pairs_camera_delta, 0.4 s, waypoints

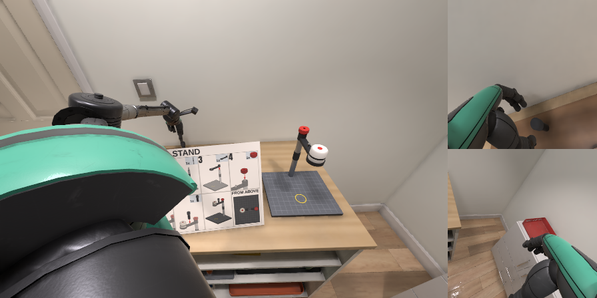R 478 205 37, 4 79 61, 78 -40 47, 96, tips 15 -12 123, 21 106 124, 4 106 125, -13 107 122, -28 104 102. L -227 -68 886, 3 79 61, 27 58 -77, 52, tips 15 -13 124, 24 -80 126, 6 -80 125, -10 -41 66, -22 -40 59. Base. Head 52 36. Camera 593, -4 -79 -61

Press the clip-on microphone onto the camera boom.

R: position x=+0 y=+0 z=+0 | L: position x=+3 y=+25 z=+22 grip=-10 thumb thumb_x=+0 thumb_y=-7 thumb_z=+0 index index_x=+0 index_y=+6 index_z=+0 middle middle_x=+0 middle_y=+5 middle_z=-1 ring ring_x=+0 ring_y=+0 ring_z=+0 little little_x=+0 little_y=+0 little_z=-1 | base forward=+0 left=+0 turn_left=+0.0
